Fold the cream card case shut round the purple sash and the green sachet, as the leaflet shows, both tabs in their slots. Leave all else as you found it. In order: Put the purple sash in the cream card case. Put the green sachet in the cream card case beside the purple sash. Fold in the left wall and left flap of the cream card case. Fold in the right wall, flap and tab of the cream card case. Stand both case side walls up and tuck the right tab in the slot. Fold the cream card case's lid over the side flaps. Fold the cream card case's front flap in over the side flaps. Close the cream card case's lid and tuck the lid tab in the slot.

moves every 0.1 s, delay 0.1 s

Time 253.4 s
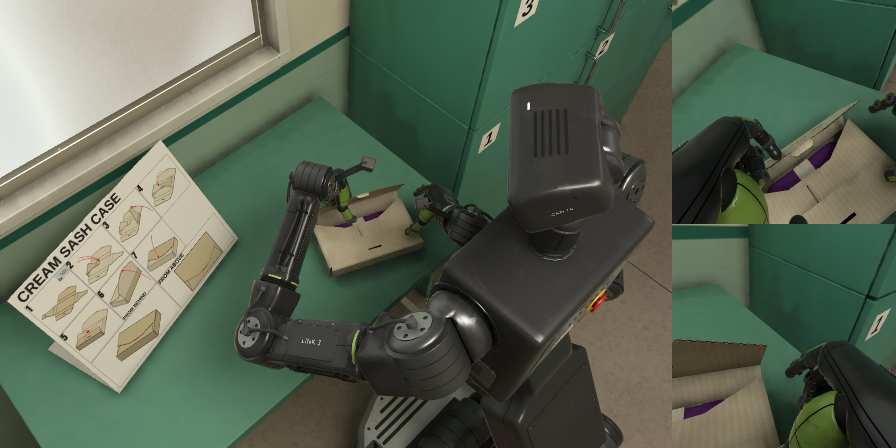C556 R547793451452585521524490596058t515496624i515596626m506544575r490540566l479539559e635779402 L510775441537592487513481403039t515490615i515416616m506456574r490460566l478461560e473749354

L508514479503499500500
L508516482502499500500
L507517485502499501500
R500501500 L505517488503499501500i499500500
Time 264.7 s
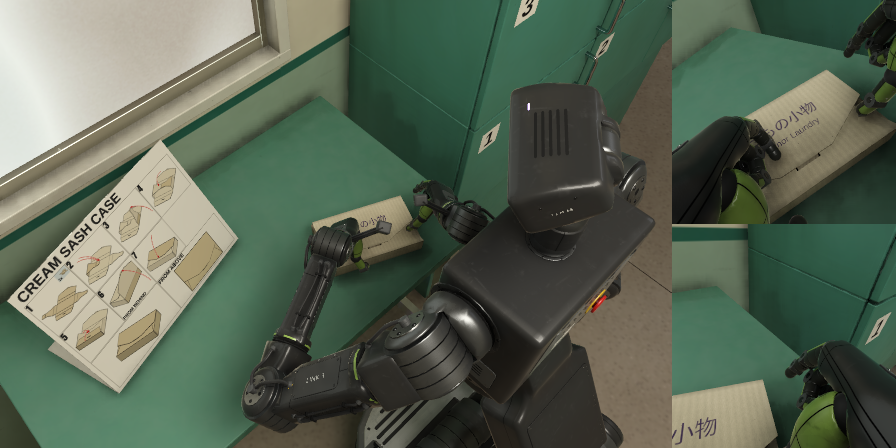C556 R547792453452585522524489596057t511498624i515596626m506544575r490540566l479539559e635780403 L516795426536593497517491402039t515491615i515416616m506456574r490460566l478461560e476759332

R503494499e502499503 L500496500
Rt504500500
Li501501500
hold
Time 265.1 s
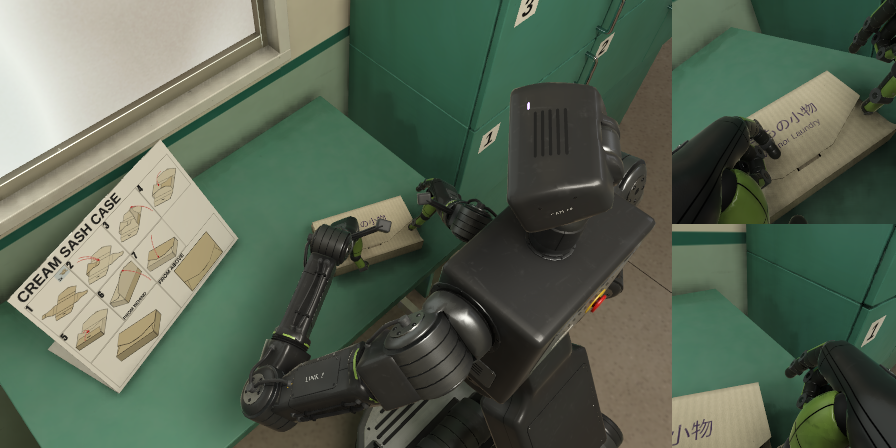C556 R548790453452585522524489596058t514497625i515596626m506544575r490540566l479539559e636779403 L516794426536593497517490402040t515491615i514414617m506456574r490460566l478461560e476758333

hold
Li500501500
hold
R502492504 L500490499
R503480510 L497474498
R503479511 L496472498
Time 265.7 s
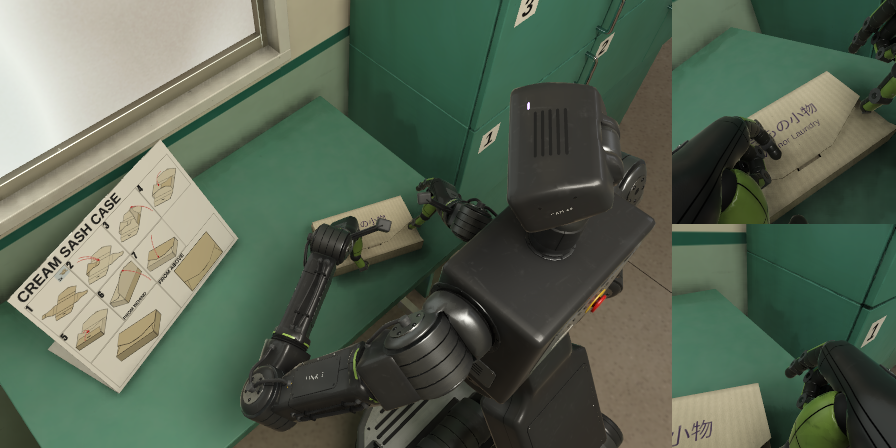C556 R548789454452585522524488596058t515497624i515596626m506544575r490540566l479539559e635779404 L516792426536593497517490402039t515490615i515415617m506456574r490460566l478461560e476758333

R502489505 L498485499
hold
hold
hold
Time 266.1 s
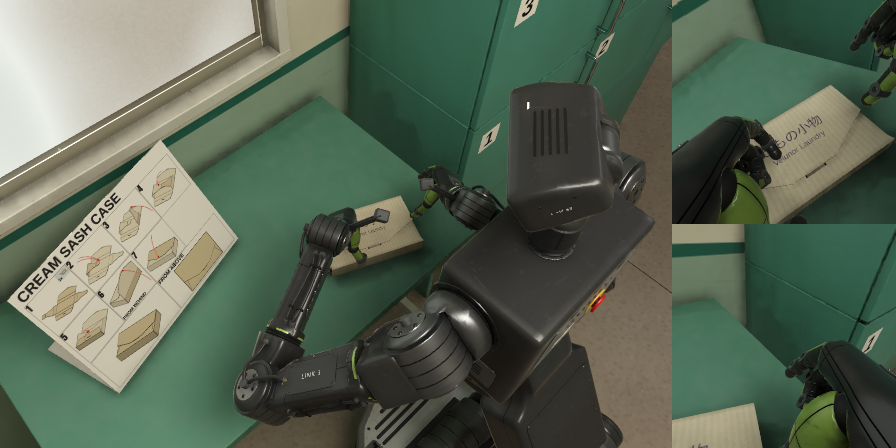C556 R549784456452585522524489596058t515497624i515596626m506544575r490540566l479539559e633780406 L515785426536593497517490402039t515490615i515415617m506456574r490460566l478461560e473755334

hold
R500492508500499499500t500495500i500506499 L488489489504498501500t500502503i500497505
R500484517501498497500t500491499i500509498 L476479479508496501500t500511509i500484508
R499480520501498496500i500508498 L471475475510495501500t497520507i500483506
R499480520501498496500e484501526 L472476475510494501500t500517504
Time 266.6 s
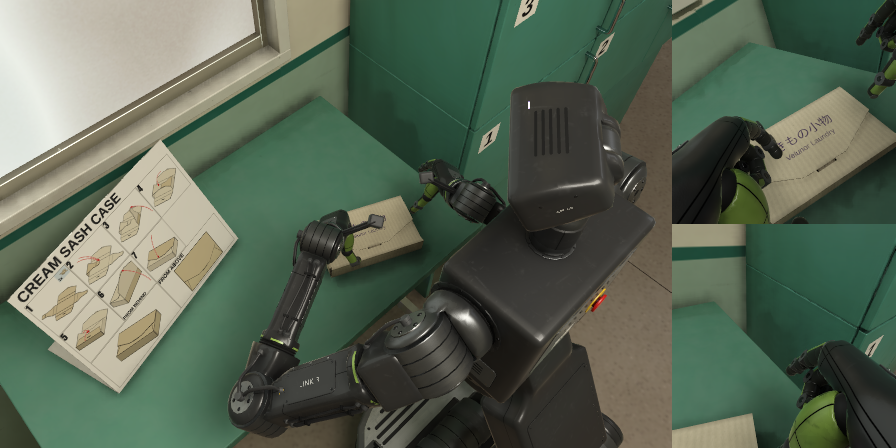C556 R549781460454586522522488597066t515492624i515602625m506544575r490540566l479539559e630780410 L509780422535594503520496402046t516494620i515409623m506456574r490460566l478461560e471752326

R500480520500498497500e485499527 L472476475510494501500t501510500i500494499
R500481520500498497500 L473476476509495501500t501504499
R500481519501498497500 L473475476509495501500
R500482518501498497500 L475477478509495500500
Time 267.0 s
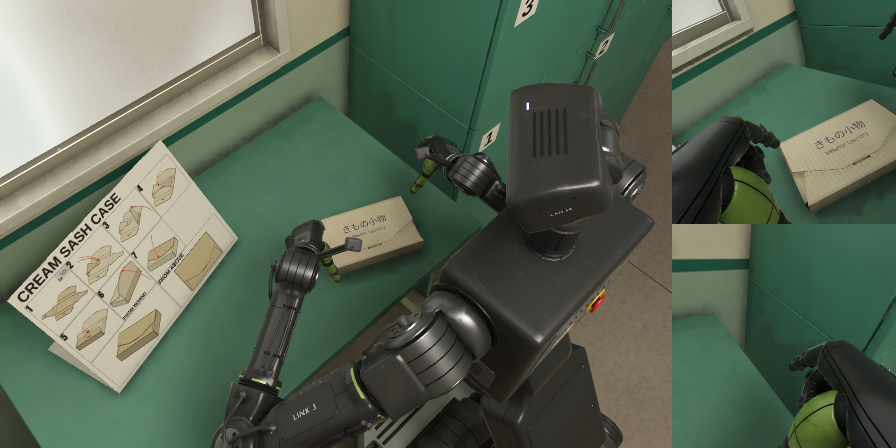C556 R548772469458588521519486597071t515488623i515605624m506544575r490540566l479539559e623780421 L496770411532593520528511405071t515512623i515395624m506456574r490460566l478461560e468742305

R501488512 L485486486505497500500
R501496504500500499500
hold
L501500501500500500500
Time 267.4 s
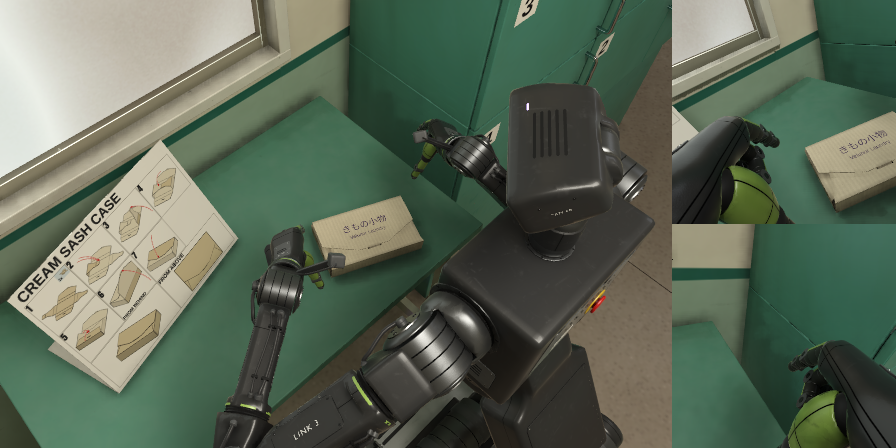C556 R548768474460589521516485597071t515488623i515605624m506544575r490540566l479539559e619779427 L489764405530591529532519407072t515513623i515395623m506456574r490460566l478461560e469732294

hold
hold
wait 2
R502499501
L502499499
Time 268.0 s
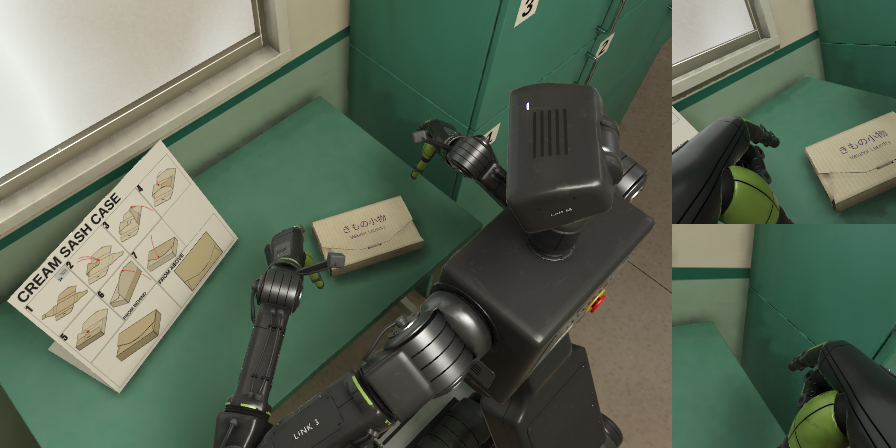C556 R548768474460589521516485597071t515488623i515605624m506544575r490540566l479539559e619779426 L489764405530591530532519407072t515513623i515395623m506456574r490460566l478461560e469732294

hold
hold
R501500500
hold
hold
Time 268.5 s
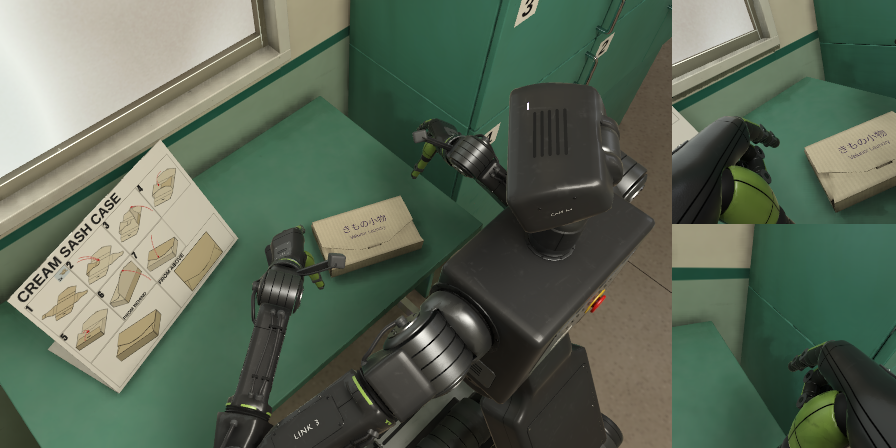C556 R548768475460589521516485597071t515488623i515605624m506544575r490540566l479539559e619779427 L489764405530591530532519407072t515513623i515395623m506456574r490460566l478461560e469732293

hold
hold
hold
hold
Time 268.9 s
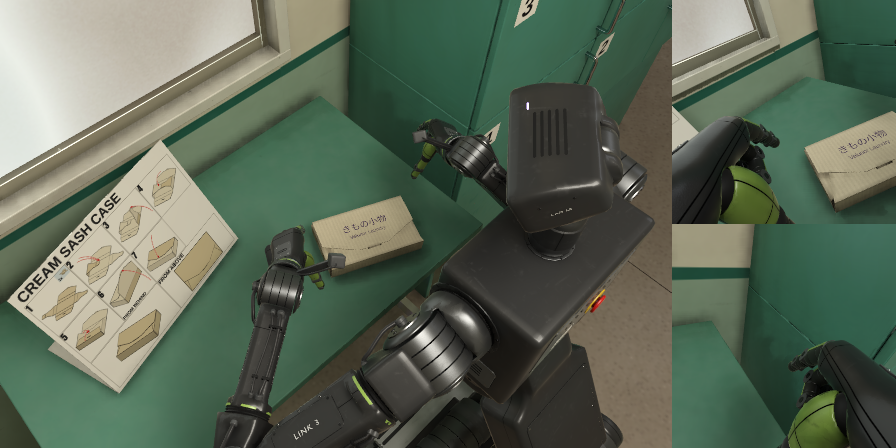C556 R548768475460589521516485597071t515488623i515605624m506544575r490540566l479539559e619779427 L489764405530591529532519407072t515513623i515395623m506456574r490460566l478461560e469732293

hold
hold
hold
hold
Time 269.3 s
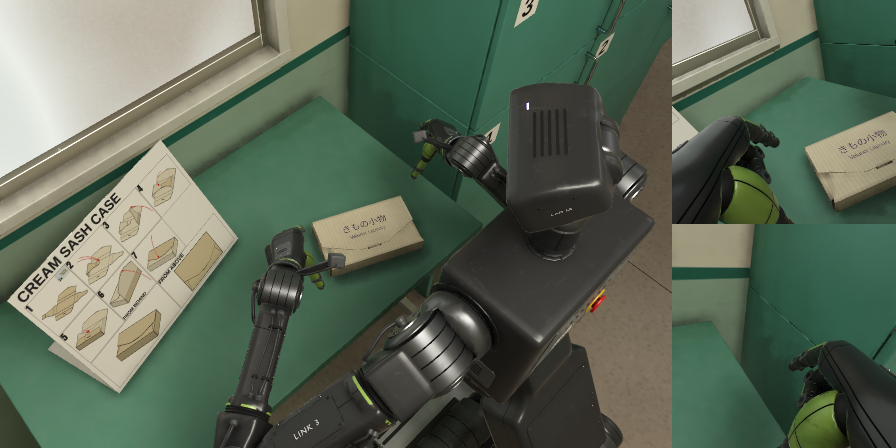C556 R548768475460589521516485597071t515488623i515605624m506544575r490540566l479539559e619779427 L489764405530591529532519407072t515513623i515395623m506456574r490460566l478461560e469732293

done
